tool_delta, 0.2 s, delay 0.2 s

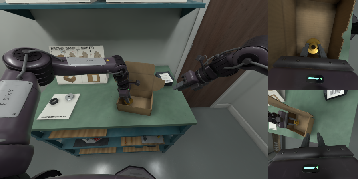R 227 366 360, -44 85 29, 90 40 19, 25. L -40 531 414, 17 98 -4, -19 -1 -98, 31. Base. Head 6 46. Camera 576, 0 72 69, 100 0 0

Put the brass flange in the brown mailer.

R499498499500500500500 L493499519501500501469 B500500500
